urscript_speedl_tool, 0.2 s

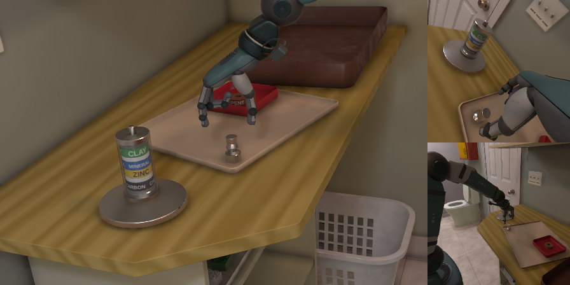R -19 474 1123, 0 100 -1, -99 0 11, 48, tips 15 4 124, 15 90 126, 6 43 74. Base. Camera 565, -4 42 91, 100 10 0

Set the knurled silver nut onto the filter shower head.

speedl(in_tool([-0.009, -0.006, 0.045, 0.00, -0.01, -0.02]), a=5)
rq_move(127)
set_thumb([0.000, 0.000, 0.000])
set_index([0.000, 0.000, 0.000])
set_middle([0.000, 0.000, 0.000])
set_base([0.000, 0.000, 0.00])
